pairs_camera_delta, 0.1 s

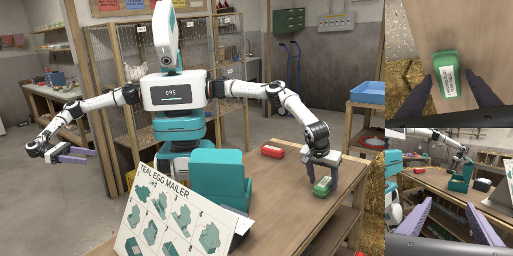R -457 127 1222, 99 12 -11, -15 36 -92, 72. L 504 211 1069, 33 77 54, -71 -17 68, 72. Base. Camera 671, -10 -93 -34

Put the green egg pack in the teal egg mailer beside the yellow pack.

R: position x=+0 y=+0 z=+0 rotation rx=+0.0 ry=-0.1 rz=+0.0 | L: position x=+1 y=+0 z=+0 grip=-3 | base forward=+0 left=+0 turn_left=+0.0
